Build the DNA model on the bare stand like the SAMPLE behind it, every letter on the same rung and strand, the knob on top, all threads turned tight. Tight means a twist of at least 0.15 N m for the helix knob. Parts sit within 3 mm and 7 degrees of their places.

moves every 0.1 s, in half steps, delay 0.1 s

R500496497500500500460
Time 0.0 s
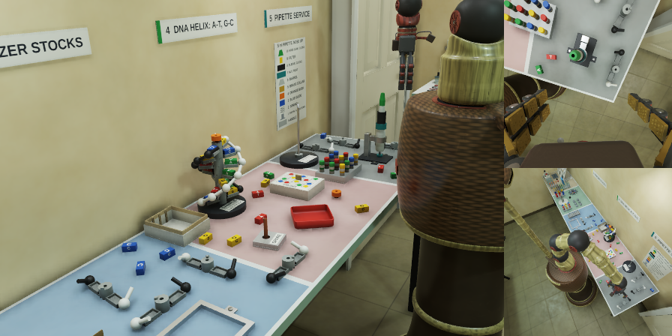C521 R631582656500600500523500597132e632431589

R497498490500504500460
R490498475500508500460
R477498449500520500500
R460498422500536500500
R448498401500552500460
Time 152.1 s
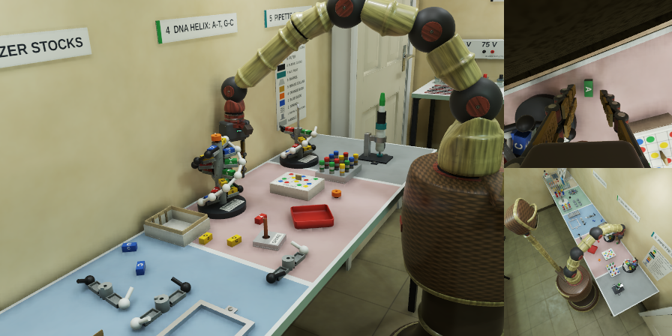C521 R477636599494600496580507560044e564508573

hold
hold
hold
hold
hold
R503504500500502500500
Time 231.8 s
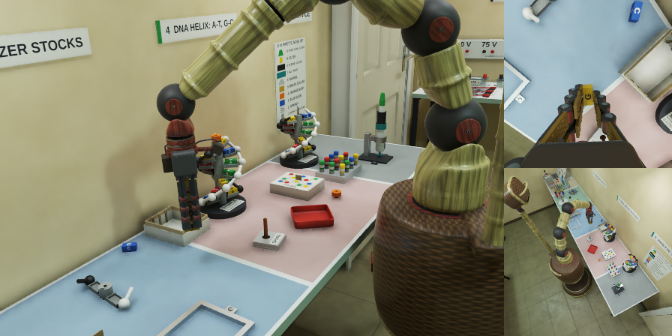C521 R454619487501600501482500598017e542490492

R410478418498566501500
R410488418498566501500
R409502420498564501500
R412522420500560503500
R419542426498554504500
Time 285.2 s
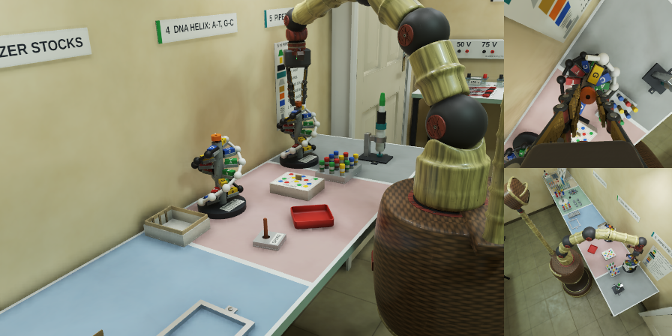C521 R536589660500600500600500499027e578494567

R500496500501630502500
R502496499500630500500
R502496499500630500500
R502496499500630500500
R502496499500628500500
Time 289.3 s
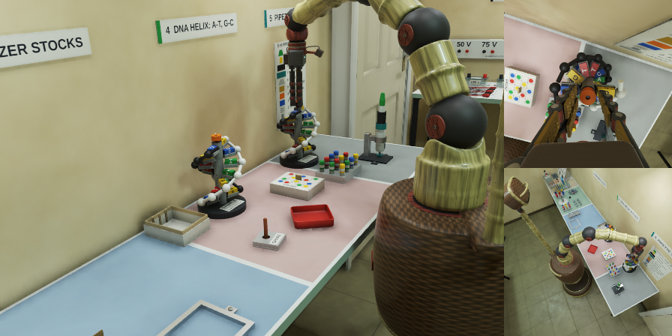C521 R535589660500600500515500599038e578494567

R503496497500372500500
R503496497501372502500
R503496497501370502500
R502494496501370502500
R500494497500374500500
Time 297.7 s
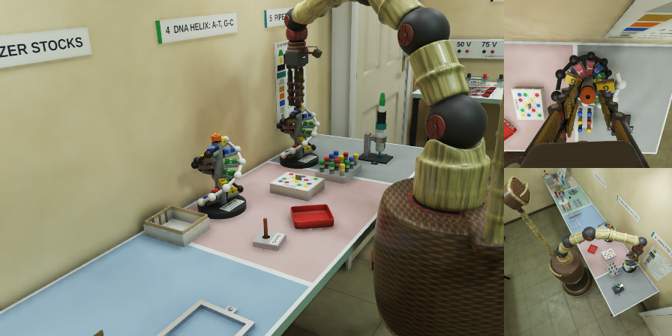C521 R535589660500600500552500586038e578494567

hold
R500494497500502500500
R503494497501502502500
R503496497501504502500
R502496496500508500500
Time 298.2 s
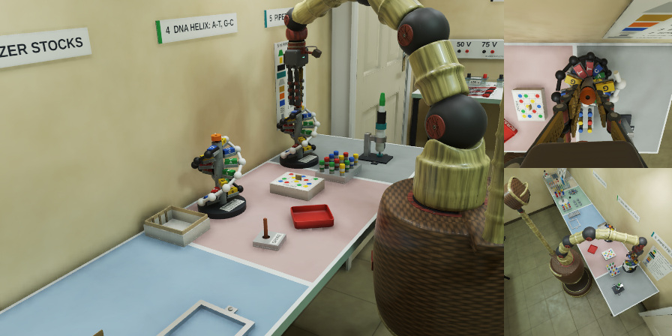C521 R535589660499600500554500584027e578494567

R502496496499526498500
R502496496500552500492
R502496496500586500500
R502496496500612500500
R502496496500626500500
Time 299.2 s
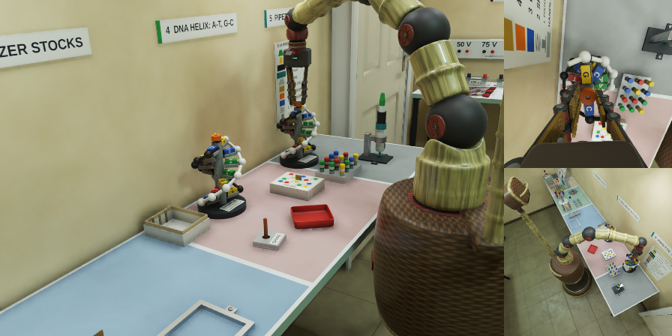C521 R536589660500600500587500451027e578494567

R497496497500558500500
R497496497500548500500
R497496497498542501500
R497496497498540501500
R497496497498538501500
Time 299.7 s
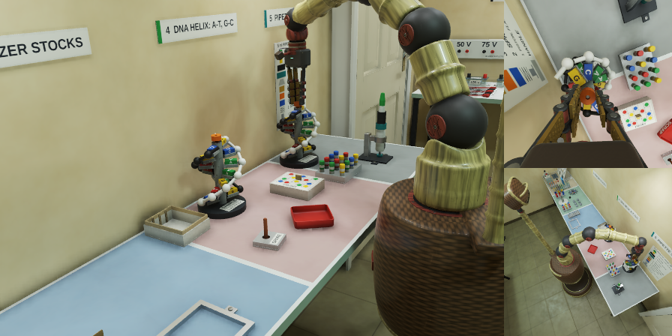C521 R536589660500600500553500415027e578494567

R497496497501540502500
R497496497501540502500
R497496497501540502500
R499496498500540500500
R497496500500538500500
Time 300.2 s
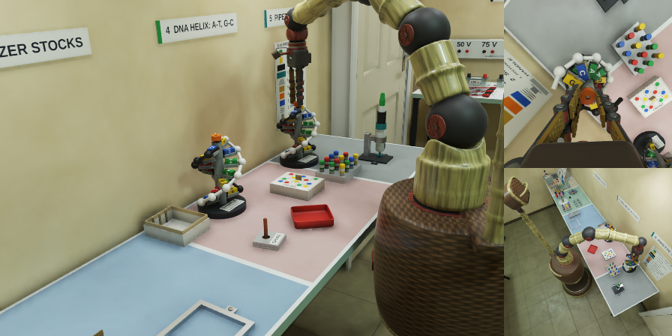C521 R536589660500600500525500403027e578494567

R497496500501530502500
R499496498501520502500
R499496498500516503500
R499496498500514503500
R500496500501514502500
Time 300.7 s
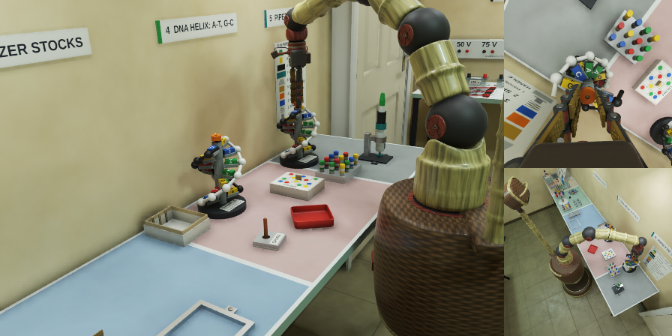C521 R536589660500600499503499400027e578494567

R500496500501514502500
R500496500501514502500
R500496500501514502500
R500496500502514499500
R500496500502514499500
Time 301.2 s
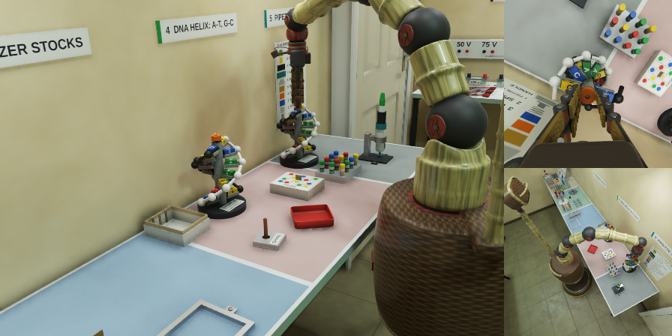C521 R536589660500600500491500400027e578494567

R500496500501514502500
R500496500501514502500
R502496499501524502500
R502496499500530500500
R502496499500524500500
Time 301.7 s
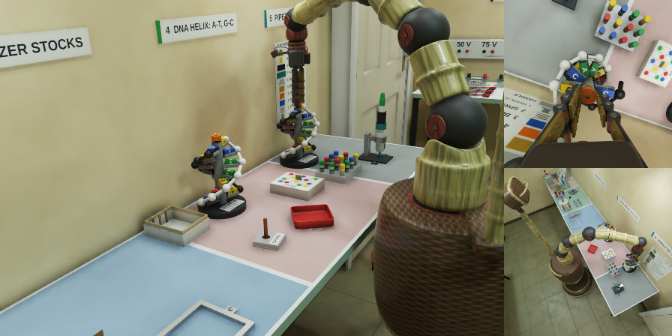C521 R535589660500600500477500403027e578494567

hold
hold
hold
R502496499501514502500
R502496499501528502500
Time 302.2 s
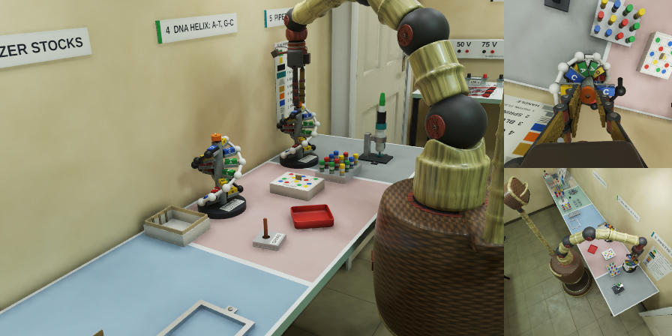C521 R535589660500600500468499405027e578494567

R503496497500536500500
R503496497502534499500
R503496497502534499500
R503496497500534500500
R503496497500528500500
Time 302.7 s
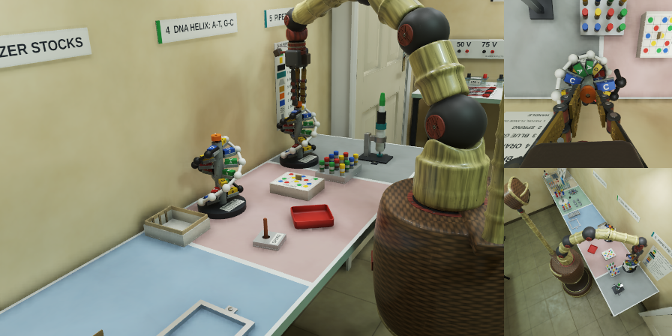C521 R535589660499600500444500417027e578494567

R503496497500520500500
R503496497500514500500
R502496496500514500500
R502496496500496500500
hold
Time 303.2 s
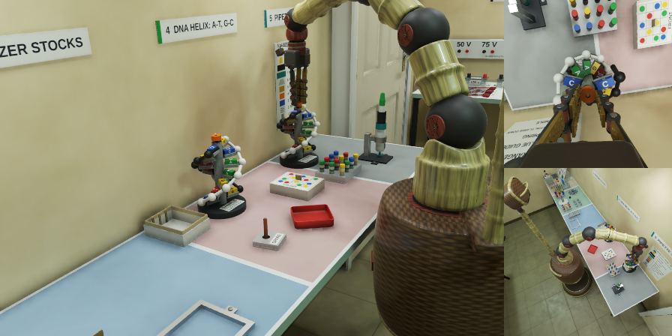C521 R535589660499600500433500426027e578494567

hold
hold
hold
R503496497500498500533
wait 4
R500496497
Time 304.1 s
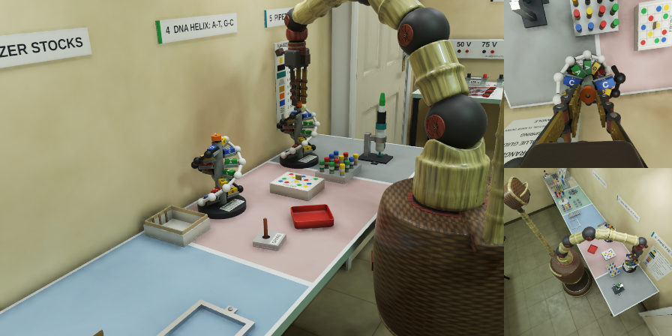C521 R535589660499600500436500423031e578494567

hold
hold
hold
hold
R503488495
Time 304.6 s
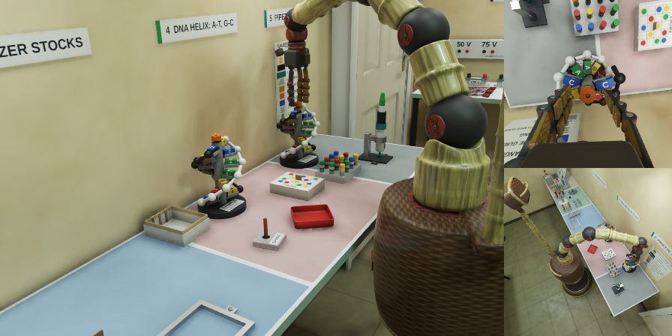C521 R535589660499600500437500423060e578494567

R507474489
R514452470
R527432442
R538422417
R545424404
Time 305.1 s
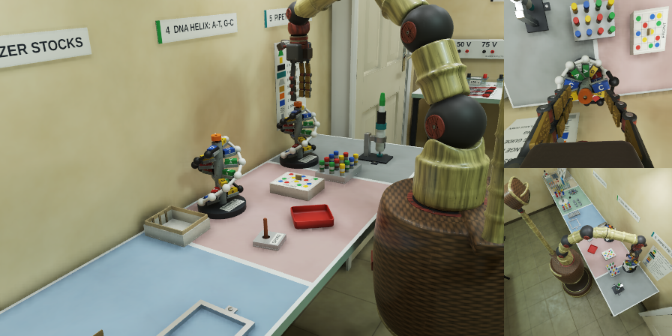C521 R538582655499600500437500423060e581488561

R540440413
R528460439
R516480466
R507494487
hold
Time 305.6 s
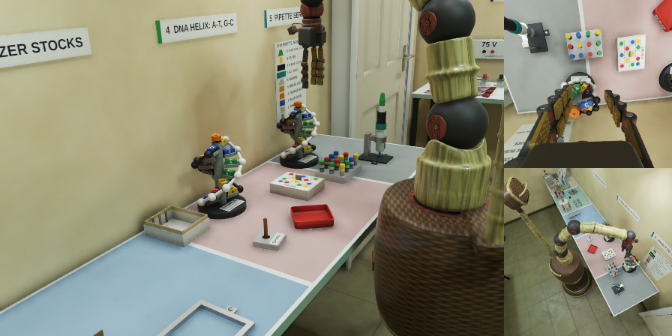C521 R546569638499600501437500423060e588476544

hold
hold
hold
hold
hold
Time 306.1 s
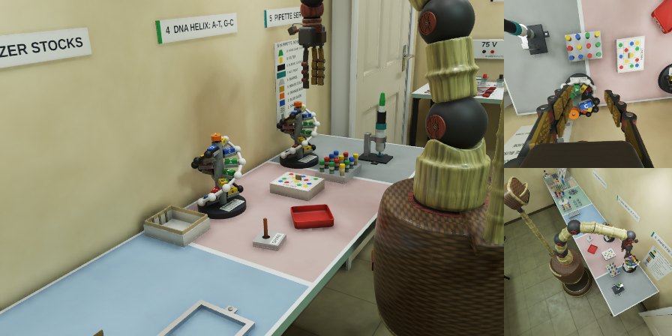C521 R546569638499600500437500423060e588476544

hold
hold
hold
hold
hold
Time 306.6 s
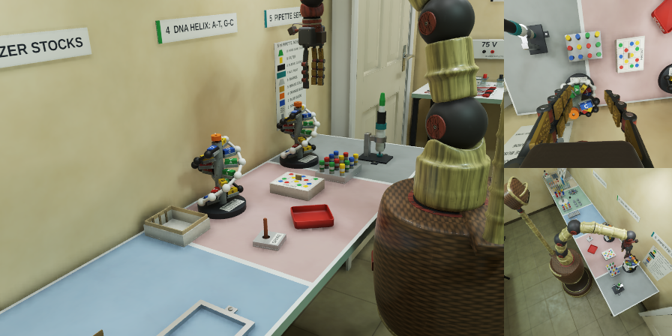C521 R546569638499600500437500423060e588476544

hold
hold
hold
hold
hold
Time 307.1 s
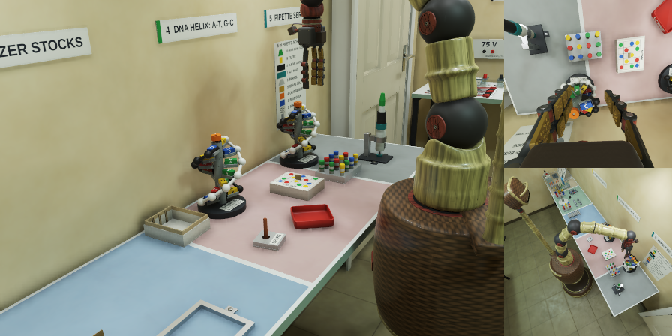C521 R546569638499600500437500423060e588476544

done
